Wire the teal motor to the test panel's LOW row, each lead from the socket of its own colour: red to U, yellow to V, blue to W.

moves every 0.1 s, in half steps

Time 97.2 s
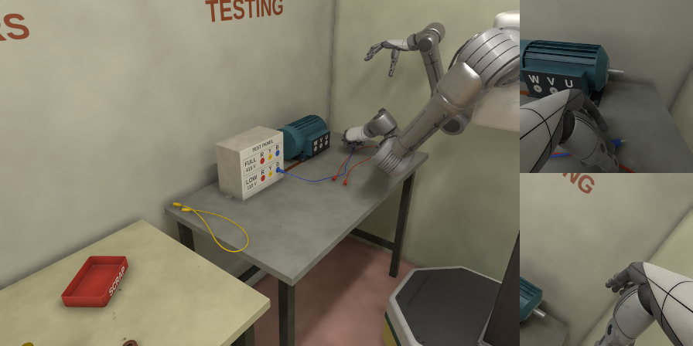C526 R624572643465588532435453560104t509490633i525612635m507613635r489613631e691616595 L600654629516580558596500474009t517467622i518431624m507453580r489457571e599614507

L500524504e484484516
L500518500e489490511
L500508498e495494507
Le500498504
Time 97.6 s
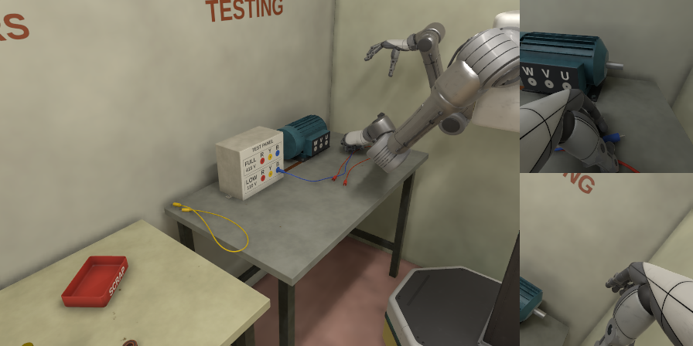C526 R624572643465588532435453560104t509490633i525612635m507613635r489613631e691617595 L600659630516580558596500474009t517467622i518431624m507453580r489457571e597612509

hold
hold
L500500498
L500502498
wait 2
L500502498t500497500i500504500
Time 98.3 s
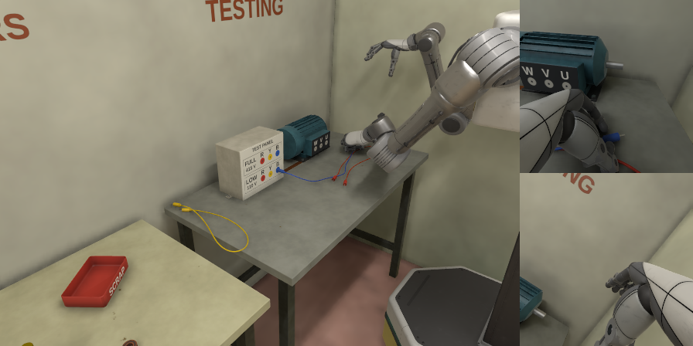C526 R624571643465588532435453560104t509490633i525612635m507613635r489613631e691616595 L600659630516580558596500474008t517467622i518431624m507453580r489457571e597612509

Lt500496500i500505500
Li500505500
Lt501496500i501505500
Lt501496500i501505500
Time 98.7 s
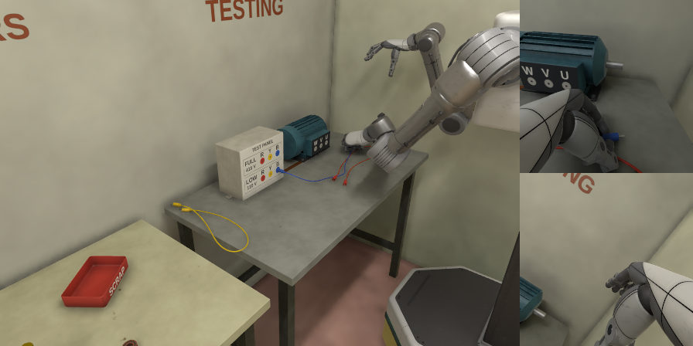C526 R624572643465588532435453560104t509490633i525612635m507613635r489613631e691616595 L600659630516580558596500473002t517463622i519437624m507453580r489457571e597612509

Lt501496500i501505500
Lt500496499i500505498
Lt501487495i502513493m500500497r500499497
Lt502479491i504520488r500500497
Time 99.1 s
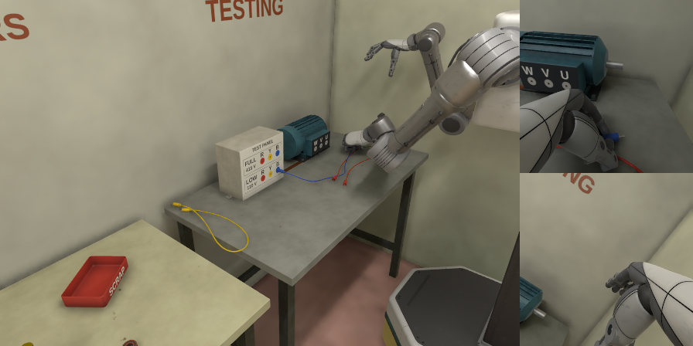C526 R624572643465588532435453560104t509490633i525612635m507613635r489613631e691616595 L600659630516580558596500473000t518462622i519439623m507453579r489456570e597612509

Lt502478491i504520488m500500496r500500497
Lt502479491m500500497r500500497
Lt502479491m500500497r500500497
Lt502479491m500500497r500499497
